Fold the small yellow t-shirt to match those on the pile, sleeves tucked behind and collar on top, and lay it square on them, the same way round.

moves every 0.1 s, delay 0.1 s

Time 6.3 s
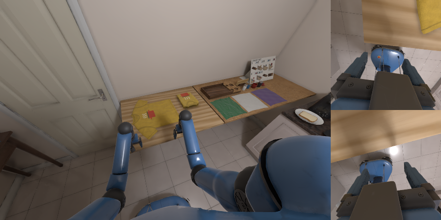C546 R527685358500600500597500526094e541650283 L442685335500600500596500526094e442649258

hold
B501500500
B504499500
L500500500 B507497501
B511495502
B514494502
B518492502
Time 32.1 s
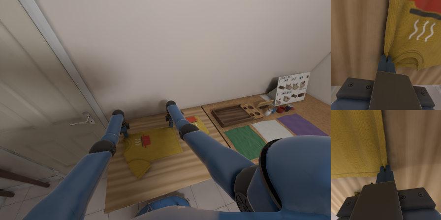C546 R509700391504599487474514596003e527619324 L418700366504599487525486404003e429617299

hold
hold
R500500502501500500527 L499500501501500500527
R499499504502500501500 L499499503502500501500
R499499504503500501500 L499499504503500501500
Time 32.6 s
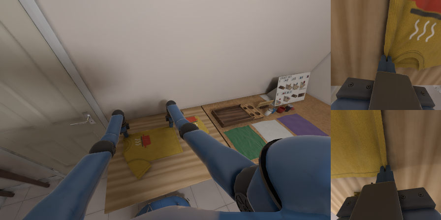C546 R509700391504599487474513596005e527618325 L417700366504599488526487404005e429617299

R499499504504500501500 L499499505504500501500
R499498504504500501500 L499498504503500501500
R499497503503500501504 L499497504503500501504
R499495503503500501500 L499495503503500501500
R499493502504500501506 L500492502504500501506
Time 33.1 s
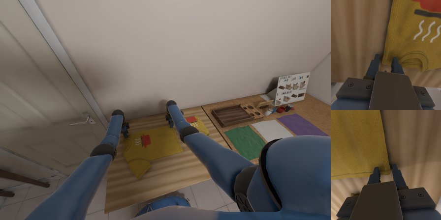C546 R509699393502600494474506596034e528622322 L417699369501600494526494404034e429620297

R500490500504500501500 L500489501505500501500
R501487498504500501506 L501488498504500501506
R502485495 L501485494
R502485493 L502485492
R501491495 L501491495
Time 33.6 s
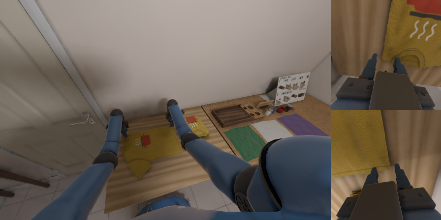C546 R509692393500600500474500597046e530629316 L417692368500600500526500403046e431628290

R500497498
hold
hold
R502497493 L502497493
R504494484 L504494484
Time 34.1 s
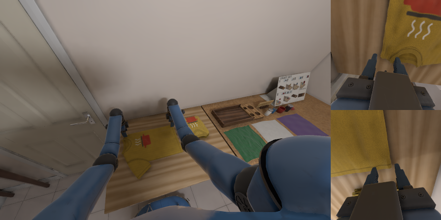C546 R509691391500600499474501597046e530630314 L417691367500600500526500403046e431629288

R506494477 L506494477
R507494474 L507494474
R508497471 L508497471
R508501470 L508500470
R508503469 L508503468
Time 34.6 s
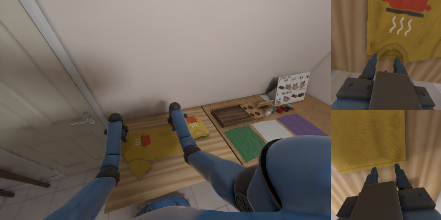C546 R513688378500600500474500597046e533640303 L421688354500600500526500403046e433639277

R508504468 L508505468
R508505468 L508506469
R508506469 L508506470
R507509473 L508508472
R506511476 L507510475
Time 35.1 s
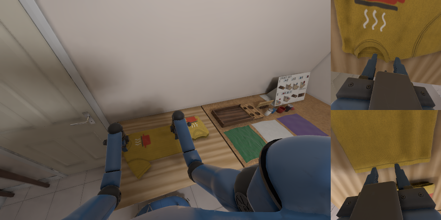C546 R517691361500600500474500597046e537649287 L425691337500600500526500403046e437648261

R505511480 L505511480
R504509484 L504510485
R503506491 L503506491
hold
hold
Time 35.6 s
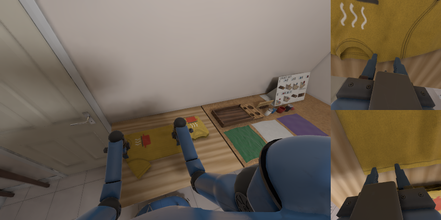C546 R520696353500600500474500597046e540652277 L428696328500600500526500403046e439652251

hold
R501505502 L500505501
R502510503 L501510501
R501512502 L501512500
R500511501 L501512500
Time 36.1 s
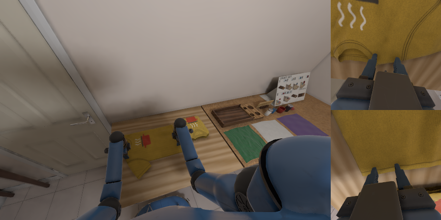C546 R520700354500600499474501597046e540652277 L428699328500600500526500403046e439652250

R500509500 L500510500
R500507500 L500506500
R500504499 L500504500
R500502499 L500503500
R500502500
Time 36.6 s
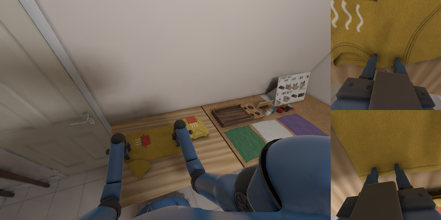C546 R520703354500600500474500597046e540652277 L428703329500600500526500403046e439652250

R500502500
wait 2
R500502501500500500494 L500502501500500500494
R500502502500500500490 L500502502500500500490
R499502502500500500490 L499502502500500500490
R499502503500500500494 L499502503500500500490
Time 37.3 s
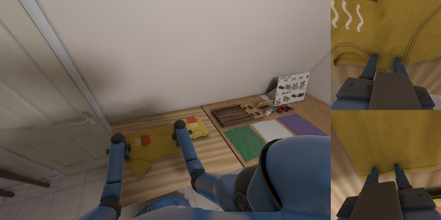C546 R520703354500600500474500597038e540652278 L428703329500600500526500403046e439652251

R499502503 L499502503500500500490
R499502503500500500497 L499502503500500500491
R499502503 L499502503
R499502503500500500496 L499502503
R499502503 L499502503499500500497
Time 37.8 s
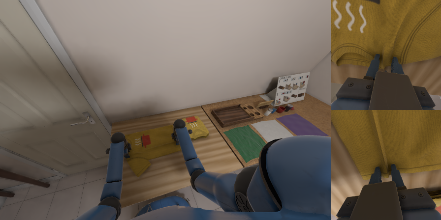C546 R520703356500600500474500597029e540652279 L428703330500600501526501403028e438652252

R500502503499500500496 L499502503499500500493
R500502503 L499502503
R499502503500500500496 L499502502500500500497
L499502502
R499502502500500500495 L499502502500500500496
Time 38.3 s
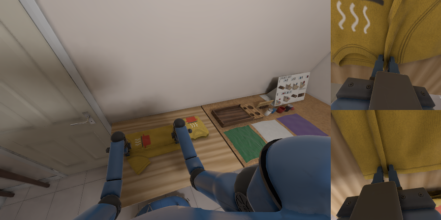C546 R519703357500600500474500597017e539651280 L427703332500600500526500403017e438651253

R499502503 L499502503
R499502503500500500494 L499502503500500500493
R499502504500500500494 L499502504500500500493
R499502504 L499502504
R499502504 L499502504
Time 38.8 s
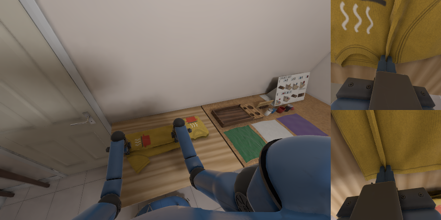C546 R519703358500600500474500597005e539651281 L427703333500600500526500403005e438651254

hold
R500502502
hold
hold
hold
R499497502 L499497503
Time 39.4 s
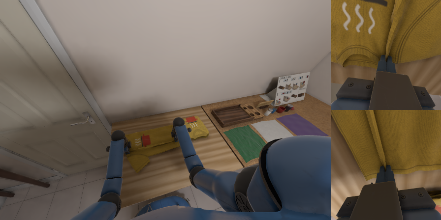C546 R519703359500600500474500597005e539651282 L427703334500600500526500403005e438651255

R499491503501500500500 L499491504
R499488505502500501500 L499488505501500500500
R499487505 L499487505502500501500
R499485505502500501500 L498485505502500501500
R498485506 L498485506503500501500
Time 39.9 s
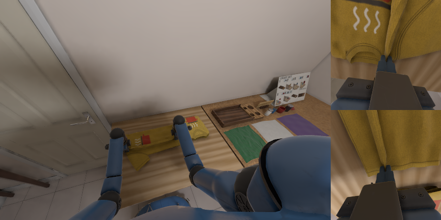C546 R518697361499600502474498597005e539650282 L426697335499600502526502403005e438650256

R498485508503500500500 L498486508503500501500
R497486511504500500500 L497486510503500501500
R497486512503500501500 L497485512503500501500
R497485513504500501500 L497485513504500501500
R496485514505500501500 L496485514505500501500
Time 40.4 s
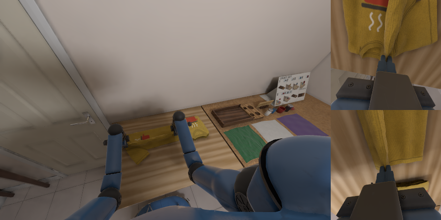C546 R517689366498600508474492596005e538649286 L425689341498600508526508404005e437649259

R496485514505500502500 L496485514505500501500
R496484515505500502500 L496484515505500501500
R496484517505500501500 L495484517505500501500
R496484517504500501500 L495485517504500501500
R496485516504500501500 L496485516504500501500
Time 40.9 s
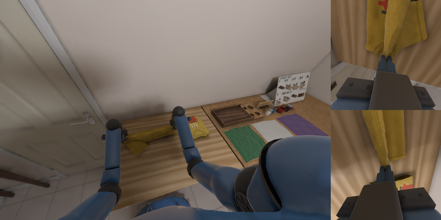C546 R515681375496598517474482595005e537647290 L422681350496598517525518405005e436647264

R496485516504500501500 L496484515505500502500
R496485515504500501500 L496484515505500502500
R496484515505500501500 L496484515504500501500
R496485515505500501500 L496485515504500501500
R495485515504500501500 L496485515504500501500
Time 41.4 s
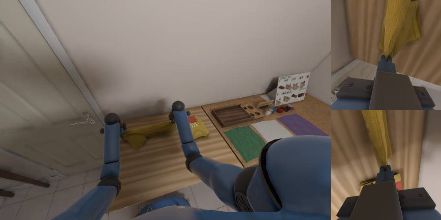C546 R512672384494597525475474593005e535644296 L420672358493597525525526407005e435644269

R496486514503500501500 L496486515503500501500
R497485513503500501500 L496486514503500501500
R497486512503500501500 L497486512503500500500
R497486511 L497486510503500500500
R498487509502500501500 L498487508502500501500
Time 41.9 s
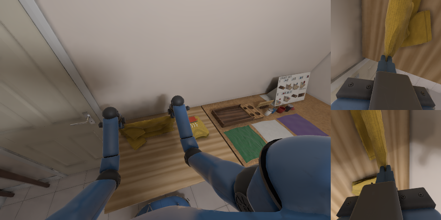C546 R510665391492595531475468592005e534641301 L418664366492595531524532408005e434641275

R498487507 L498487508
R498487506501500500500 L498487507501500500500
R499489506501500500500 L498489505
R499490505 L499490504501500500500
R499494502 L499494502
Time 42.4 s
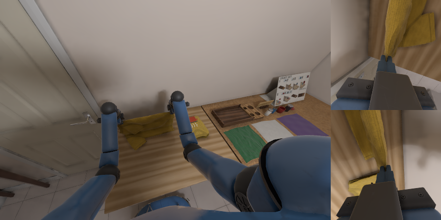C546 R509658395491594533475466591005e533638306 L417658370492594532524534409005e433638279

L500498501
hold
hold
hold
hold
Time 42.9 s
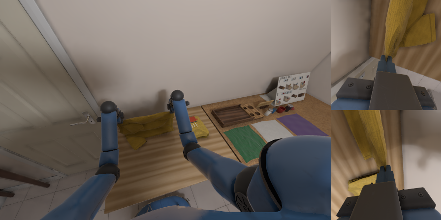C546 R509657395491594533475466591005e532637307 L417657370492594533524534409005e433637280

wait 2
L500499499
L500500499
R501503500502500500500 L500503499502500501500
R501507499503500501500 L500506499503500501500
R500509498503500501500 L501509498503500501500
R500509498503500501500 L501509497504500501500
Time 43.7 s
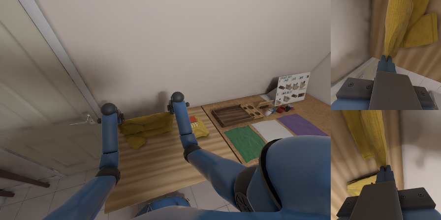C546 R509659395490593535476464590005e533639305 L417659370491593535524536410005e434638278

R501510497504500501500 L501510497504500501500
R501510496504500501500 L500511496503500501500
R501510496503500501500 L501511495503500501500
R501511495503500501500 L502510494504500501500
R502512493504500501500 L502511493504500501500
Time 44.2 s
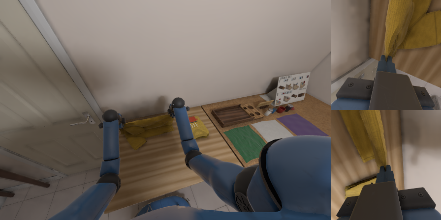C546 R509665394489590541476457587004e535643299 L418665368489590541523543413005e435643272

R502511492504500501500 L502512492504500501500
R503512491504500501500 L502512491504500501500
R503512490504500501500 L503512490504500501500
R503512489504500501500 L503512489503500501500
R503512488503500501500 L503512488503500501500
